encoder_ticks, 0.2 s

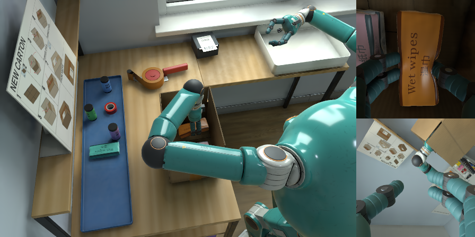R joints 52 76 -19 83 -17 77 -35, 509 -254 294, 1 100 -4, -74 -1 -67, 30, tips 0 -24 145, 12 23 146, -12 24 147. L joints 99 75 -76 117 -87 80 36, 449 209 104, -1 -3 -100, 88 -47 1, 36, tips 0 27 146, 12 -26 147, -12 -25 147. Torso joints 411. Base. Camera -88 672 1144, 48 -34 -81, -60 -80 -2
2638,2908,1829,2989,1854,2925,1652,30,0,-24,145,12,23,146,-12,24,147,3175,2898,1185,3380,1060,2961,2462,36,0,27,146,12,-26,147,-12,-25,147,411,0,0,2048

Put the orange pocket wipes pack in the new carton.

2638,2907,1829,2989,1854,2925,1652,30,0,-24,145,12,23,147,-12,23,147,3121,2873,1162,3369,997,2916,2468,21,0,24,145,12,-24,146,-12,-23,146,412,0,0,2048
